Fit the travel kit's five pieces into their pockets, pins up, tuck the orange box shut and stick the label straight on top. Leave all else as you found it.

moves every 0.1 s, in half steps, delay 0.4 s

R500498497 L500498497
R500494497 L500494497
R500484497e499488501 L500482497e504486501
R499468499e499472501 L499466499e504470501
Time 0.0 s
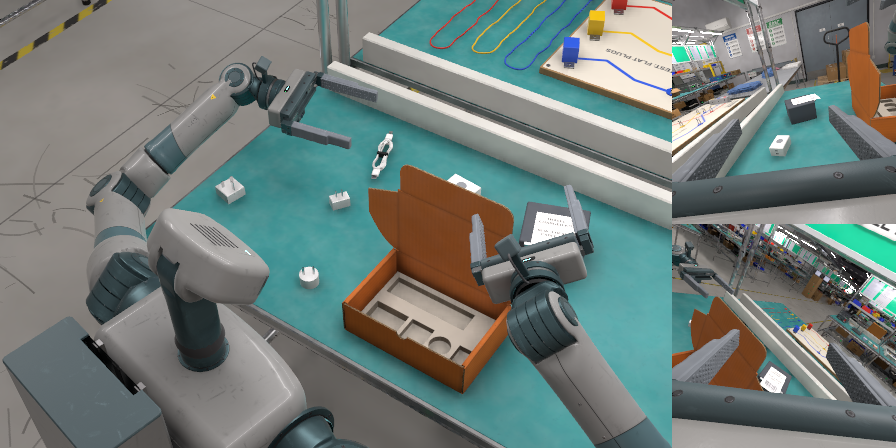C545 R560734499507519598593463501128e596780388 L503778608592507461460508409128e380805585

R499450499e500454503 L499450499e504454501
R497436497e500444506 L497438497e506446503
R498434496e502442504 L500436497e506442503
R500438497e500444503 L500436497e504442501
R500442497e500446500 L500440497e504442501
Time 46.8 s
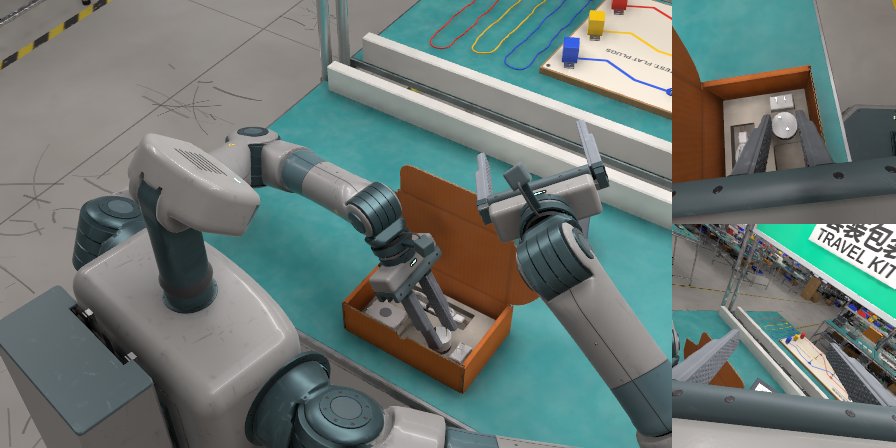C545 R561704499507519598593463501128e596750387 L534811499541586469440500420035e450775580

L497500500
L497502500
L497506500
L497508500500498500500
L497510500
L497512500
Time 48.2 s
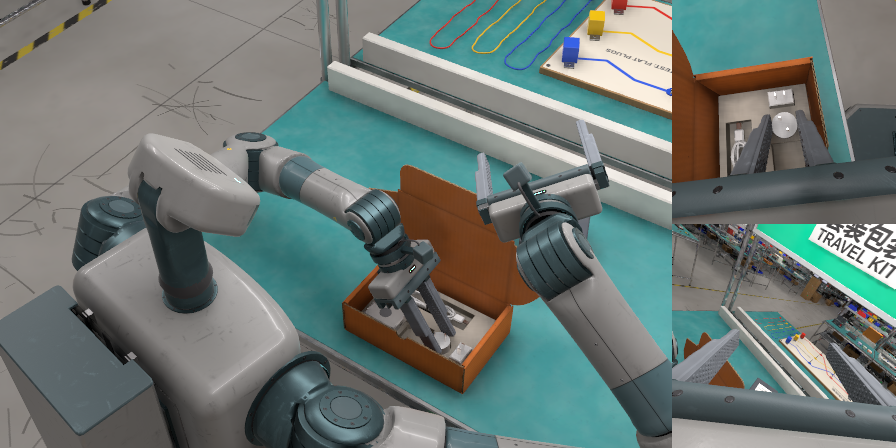C545 R561704499507519598593463501128e596750388 L534816499542586469440500420035e449778580

hold
L497502500500500500510
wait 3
L497490500
L497478500
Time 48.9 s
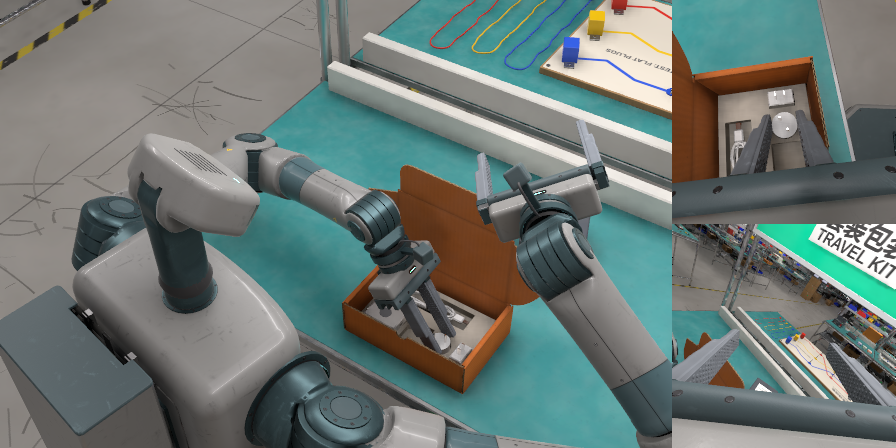C545 R561704499507519598593463501128e596750388 L533816499541586469440500420045e448778580

L499462501
L496448502
L489436506
L474432511
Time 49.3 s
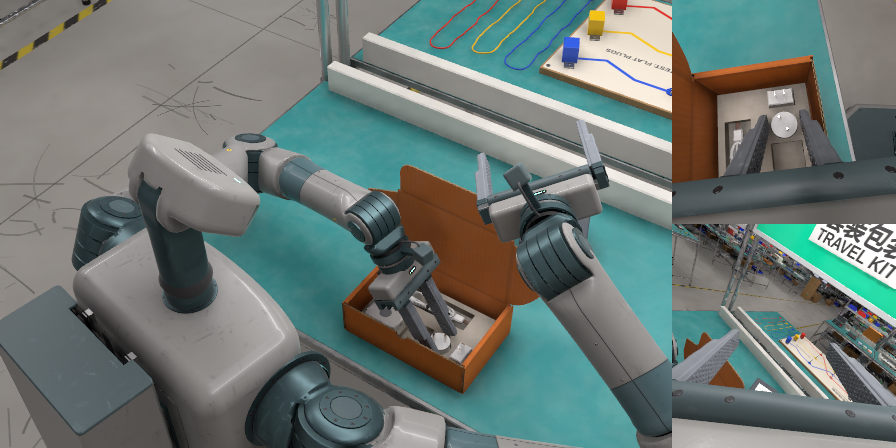C545 R561704499507519598593463501128e596750388 L533815499542586469440500420045e449778580

L454436521e474454528
L433442526e453456533
L419452529e438460535
L412462528
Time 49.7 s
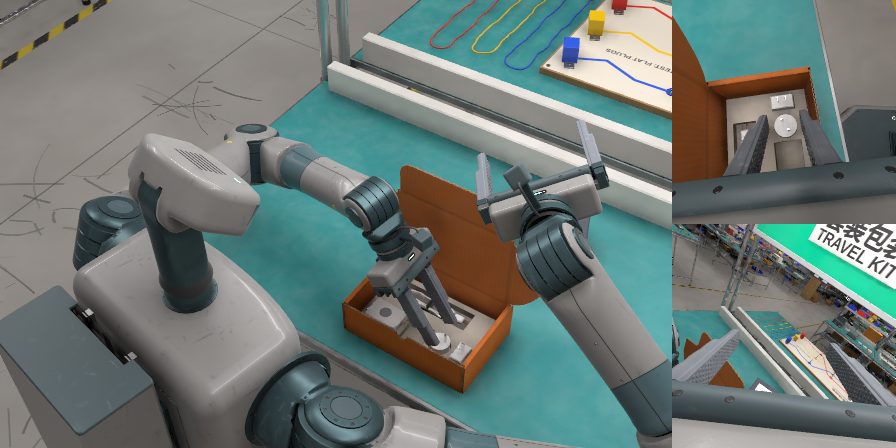C545 R561704498507519598593463501128e596750388 L532806500542586469440500420045e450772582

L416474524
L427480520
L447488514
L471492508
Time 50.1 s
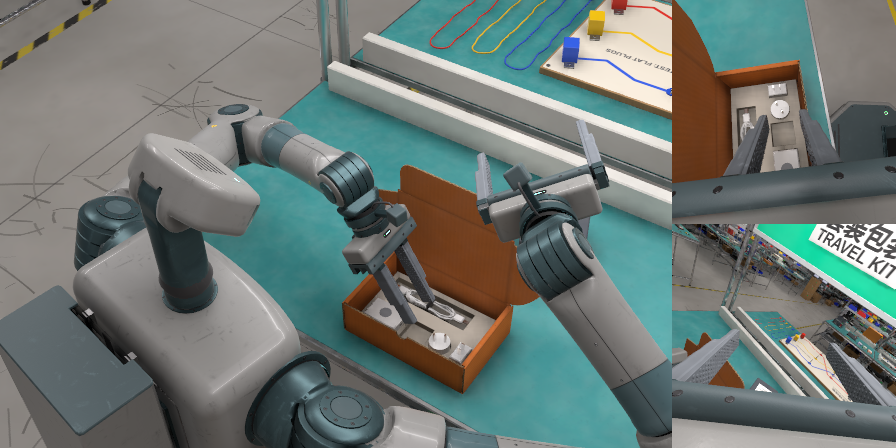C545 R561704499507519598593463501128e596750388 L520797505542586470441500420045e441765588

hold
hold
hold
hold
